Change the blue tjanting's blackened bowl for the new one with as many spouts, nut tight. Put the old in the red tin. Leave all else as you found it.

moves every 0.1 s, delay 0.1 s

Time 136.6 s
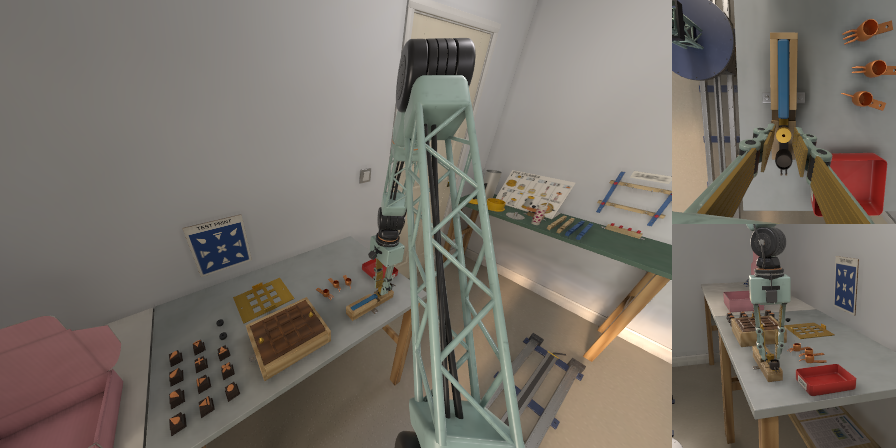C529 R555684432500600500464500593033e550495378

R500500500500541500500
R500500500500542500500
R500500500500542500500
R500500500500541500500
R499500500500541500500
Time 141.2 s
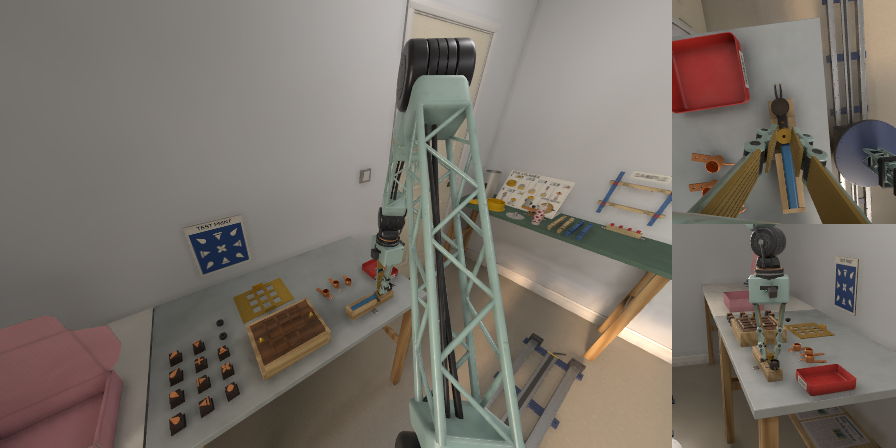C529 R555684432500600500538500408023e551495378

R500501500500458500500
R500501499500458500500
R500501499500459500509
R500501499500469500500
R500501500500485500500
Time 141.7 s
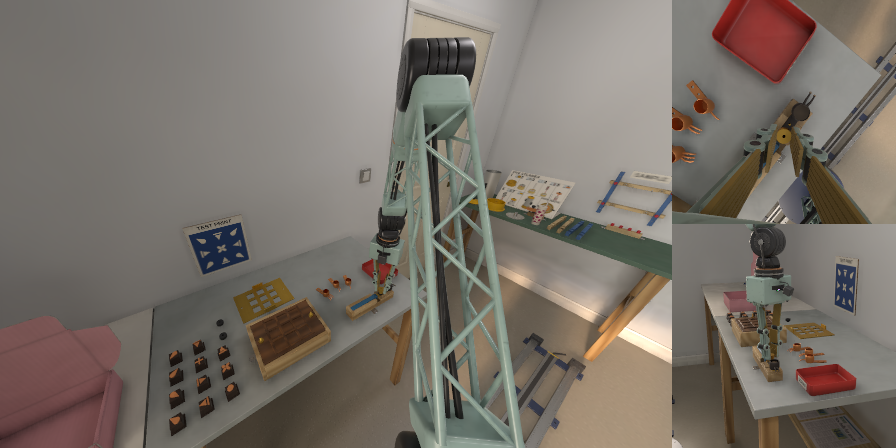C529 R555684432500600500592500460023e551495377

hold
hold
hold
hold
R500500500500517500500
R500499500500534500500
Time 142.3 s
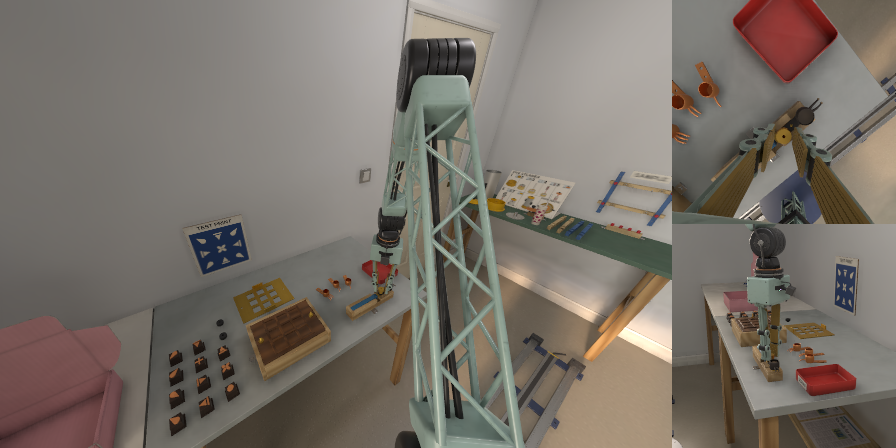C529 R555685432500600500596500472033e551495378

R500499500500542500500
R500500500500542500500
R500501500500542500500
R500500500499542500500
R500499500499542500500
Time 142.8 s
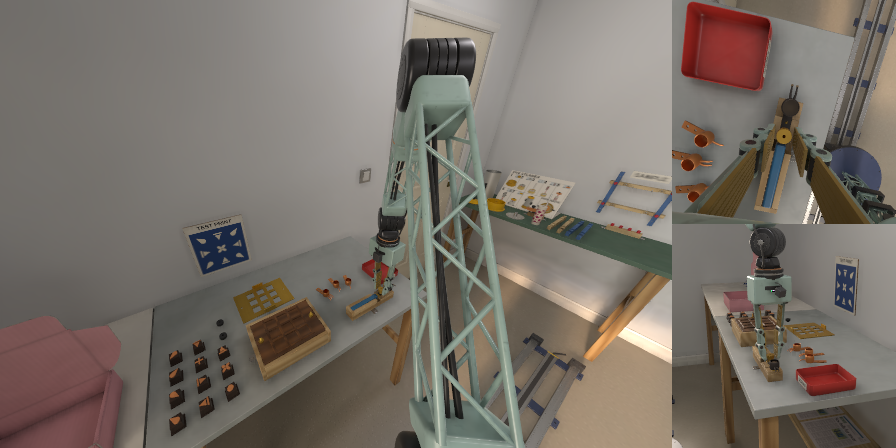C529 R555685432500600500556500417033e551495377

R500500500500542500500
R500501499500542500500
R500500500500541500500
R500500500500541499500
R500500500500541499500
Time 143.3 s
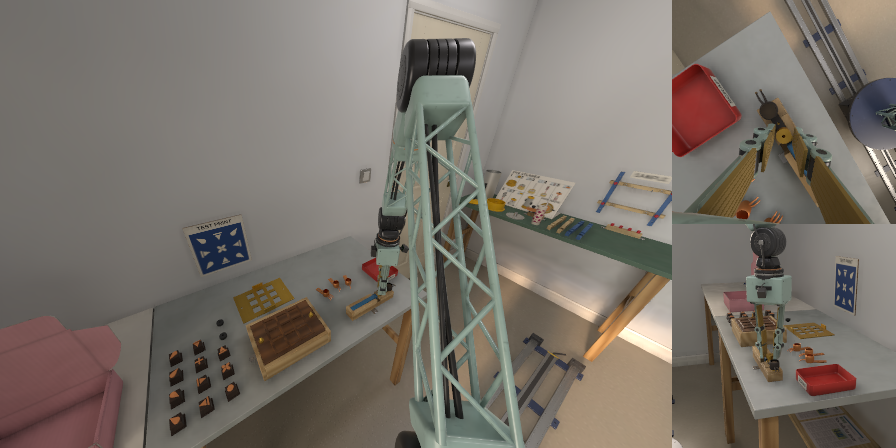C529 R555684431500600500482500402033e551495378

R500500500500542500500
R501500500500542500500
R500500500500542500500
R499500500500541500500
R500500500500541500500
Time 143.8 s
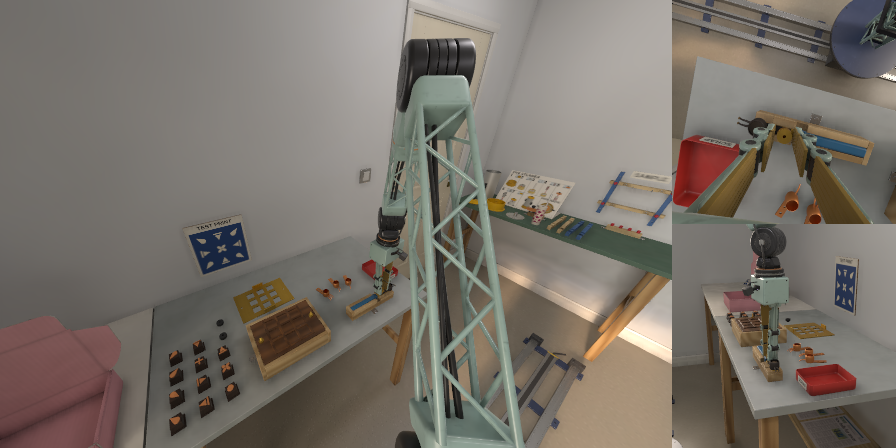C529 R555684431500600500419500441033e551495378

R500499500500542500500
R500500500500542500500
R500500500500541500500
R500500500500541500500
R500500500500542500500
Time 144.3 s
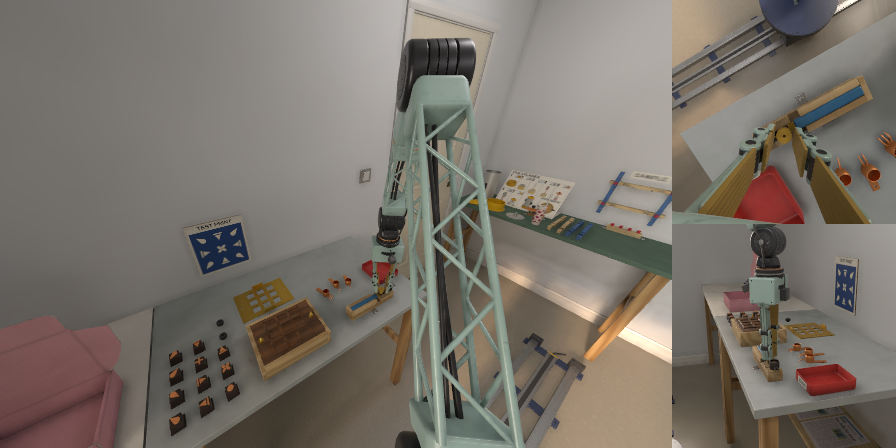C529 R555684431500600500401500513033e551495378

R500500500500542500500
R500500500500541500500
R500500500500541500500
R500500500500542500500
R500500500500542500500
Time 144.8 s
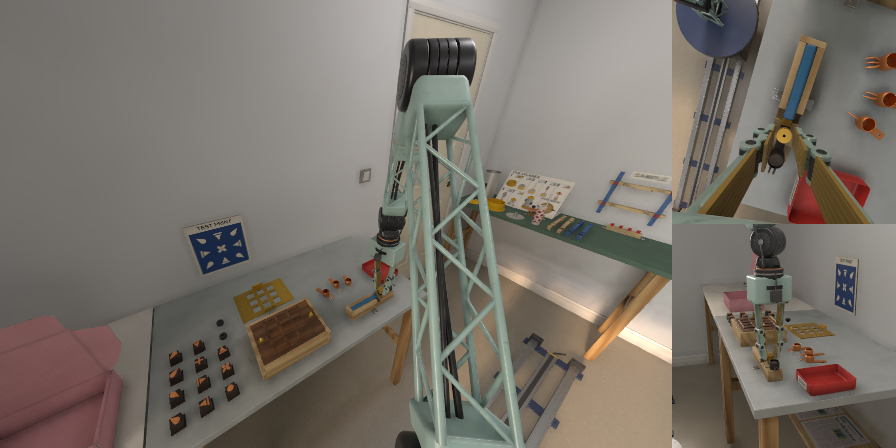C529 R555684432500600500438500578033e551495377

R500500500500541500500
R500500500500541500500
R500500500500542500500
R500499500500542500500
R500499500500541500500
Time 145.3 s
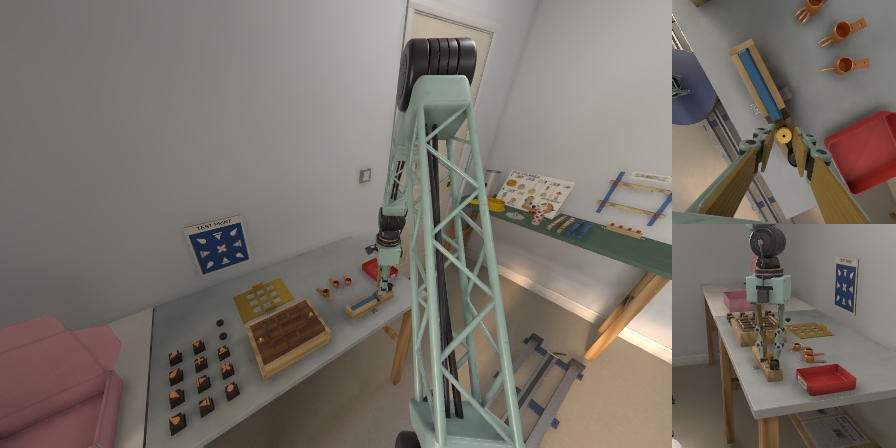C529 R555684431500600500510500600033e551495377

R500500500499541500500
R500500500499541500500
R500500501500542499500
R500500500500542499489
R500500500500531500500
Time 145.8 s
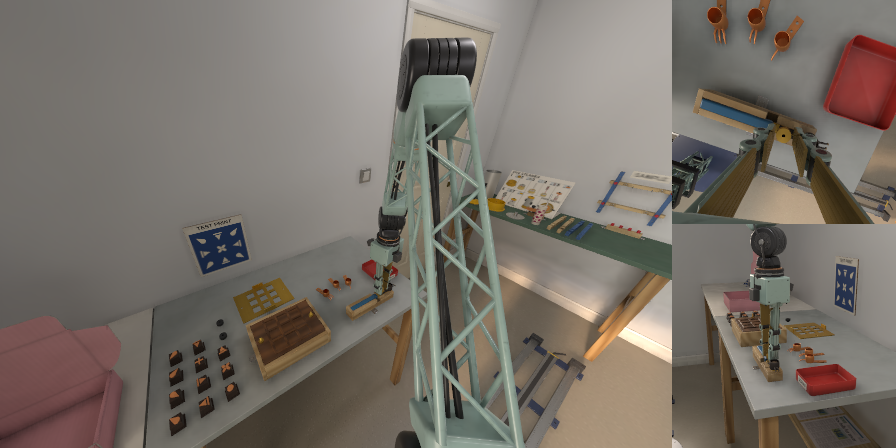C529 R555684432500600499576500565033e551495377

R500500500500514500500
R500500500500503500500
hold
hold
R500500499500500500497
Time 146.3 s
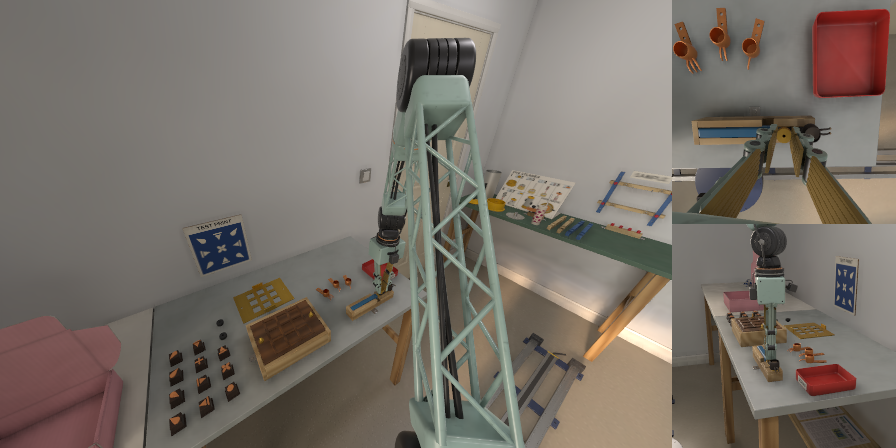C529 R555684432500600499591500541023e551495378

hold
R500500500
hold
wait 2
R500500500500482500500
R500500500500465500500
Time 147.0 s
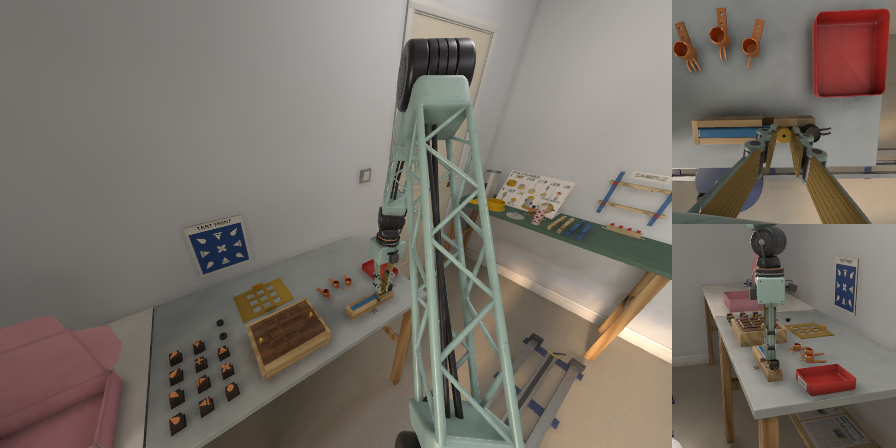C529 R555684432500600499590500543023e551495378

R500500500500457500500
R500500500500457500500
R500500500500458500500
R500500500500458500500
R500500500500458500500
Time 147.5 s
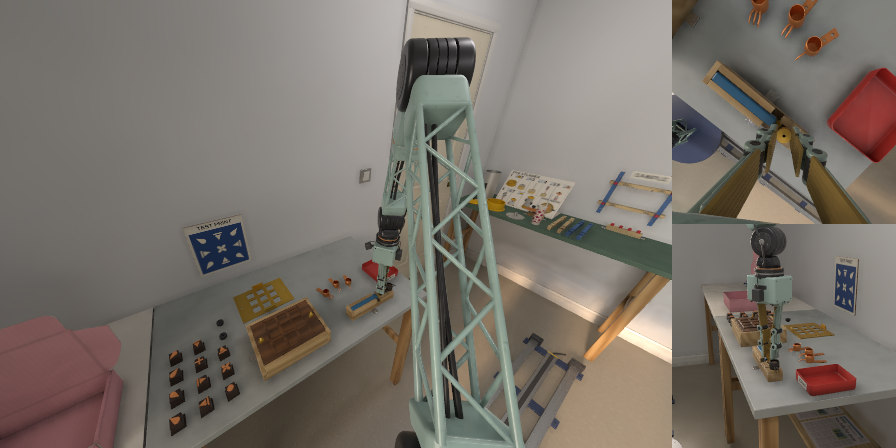C529 R555684432500600500535500594023e550495377

R500500500500459500500
R500500500500459500500
R500500500500458500500
R500500500500458500500
R500500500500459500500
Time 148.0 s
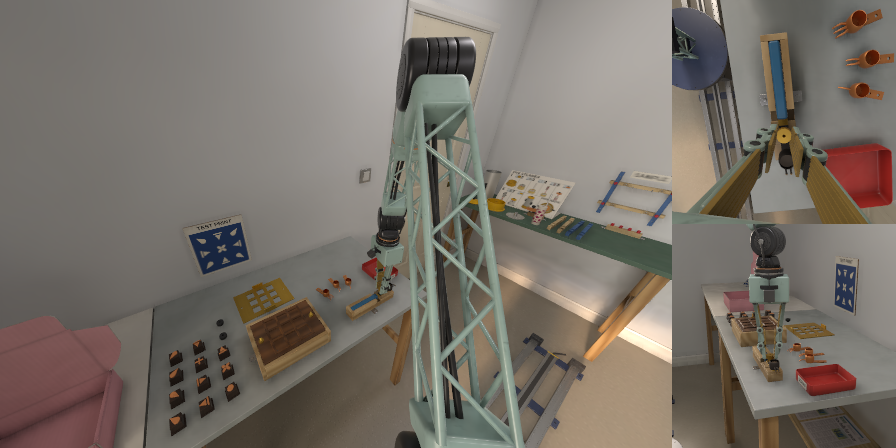C529 R555684432500600500460500592023e550495377

R500500500500459500500
R500500500500458500500
R500500500500458500500
R500500500500458500500
R500500500500458500500
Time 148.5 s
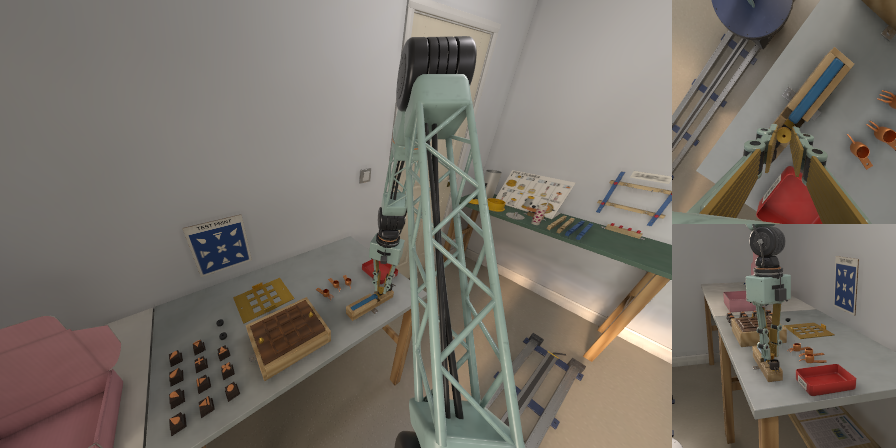C529 R555684431500600501408500538023e550495377

R500500500500459500500
R500500500500459500500
R500500500500458500500
R500500500500458500500
R500500500500459500500
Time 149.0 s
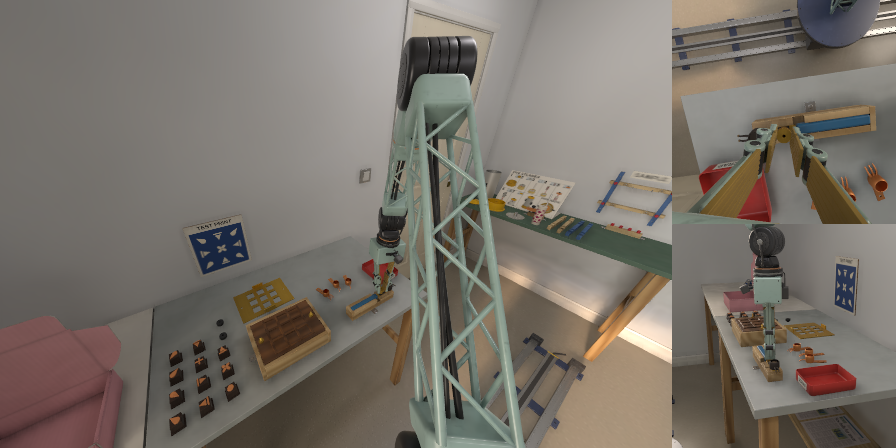C529 R555684431500600501407500464023e551495377

R500500500500459500500
R500501500500458499500
R500501500500458499500
R500500500500458500500
R500500500500458500500
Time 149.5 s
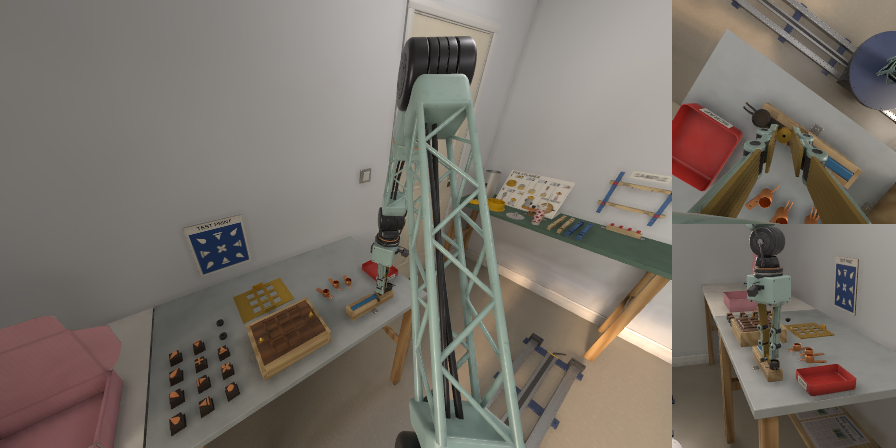C529 R555684432500600501458501409023e551495377

R500501500500459500500
R500501500500459500500
R500501500500458500500
R500501500500458499500
R500501500500458499500
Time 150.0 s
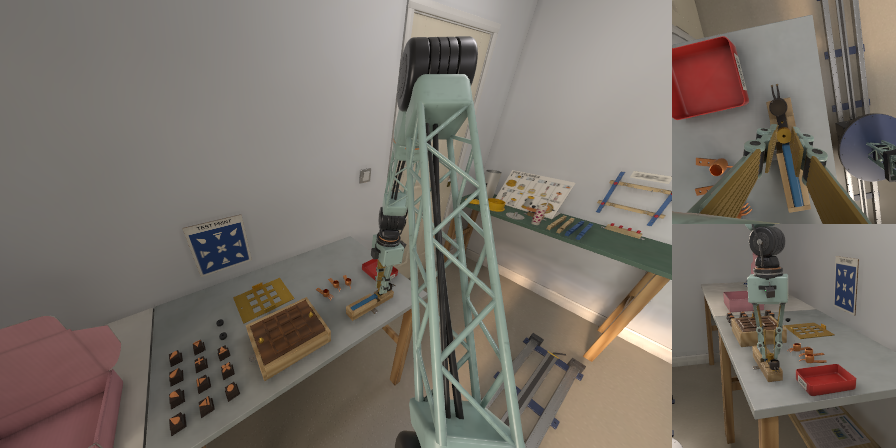C529 R555684432499600501532501405023e551495377

R500501500500458500500
R500501500500459500500
R500501500500459500500
R500501500500459499509
R500501500500470500500
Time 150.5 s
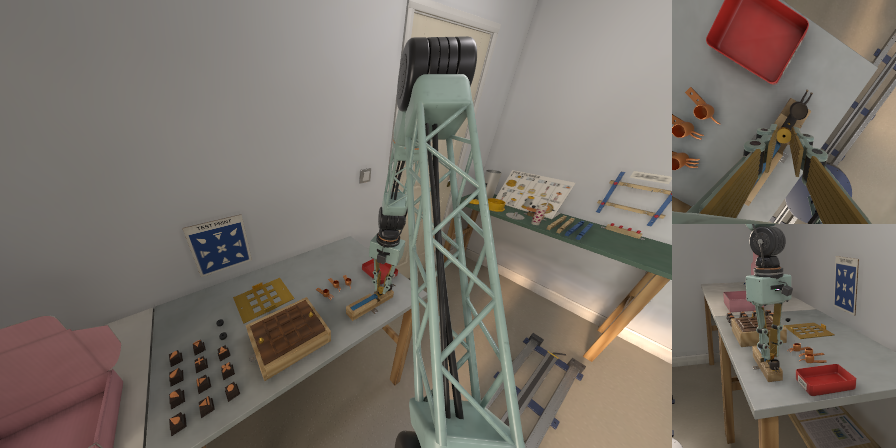C529 R555684432500600500589500454023e551495377

R500501500500486500500
R501500500
hold
hold
hold
hold
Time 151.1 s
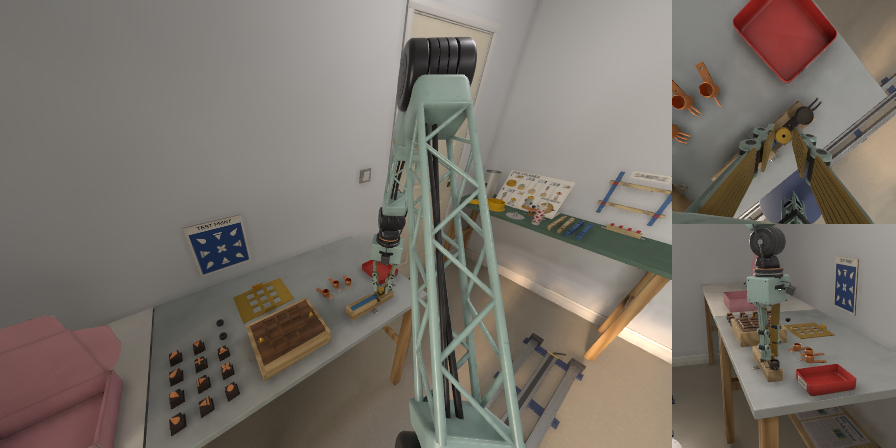C529 R555684432500600500596500472033e551495377

R500500500500517500500
R500500500500534500500
R500500500500542500500
R500500500500542500500
R500500500500542500500
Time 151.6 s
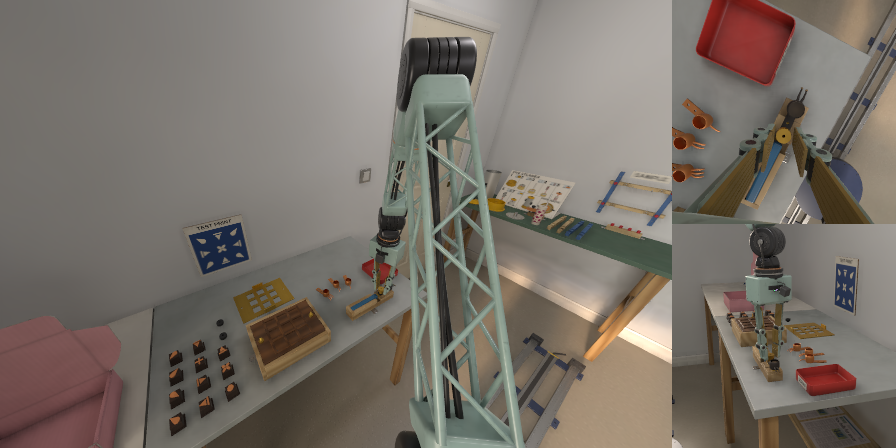C529 R555684432500600500573500432033e551495377

R500500500500542500500
R500500500500541500500
R500500500500541500500
R500500500500542500500
R500500500500542500500
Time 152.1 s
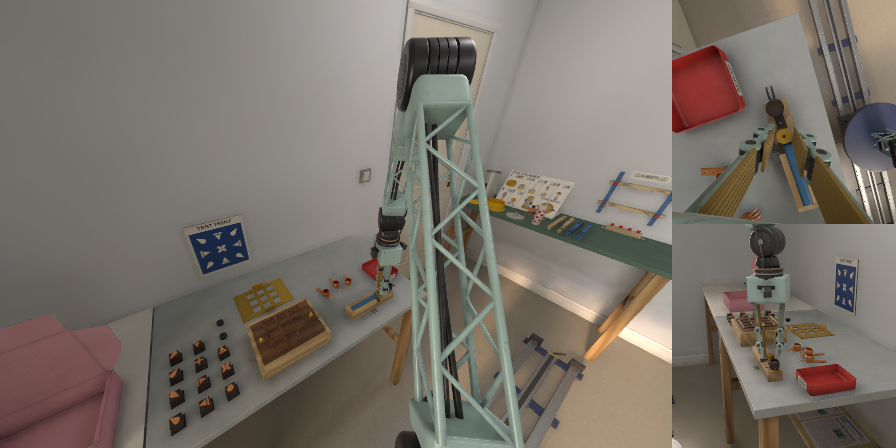C529 R555684432500600500505500400033e551495377

R500500500500541500500
R500500500500541500500
R500500500500541500500
R500500500500542500500
R500500500500542500500
